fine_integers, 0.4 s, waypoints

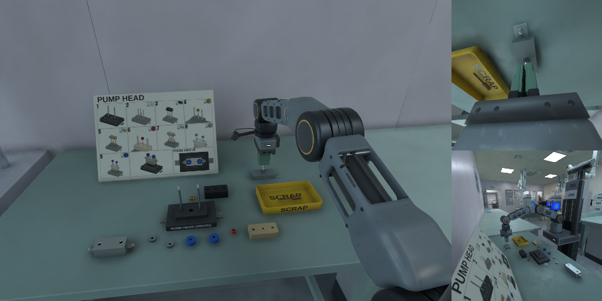R 675 96 66, 1 0 -100, 100 5 1, 3. Base. Camera -86 253 544, 87 -3 -49, -5 -100 -2
67529,9553,6644,21618,22770,107,289,0,0,0

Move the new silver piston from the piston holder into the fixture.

67421,9655,8834,21609,22770,123,0,81,1,2
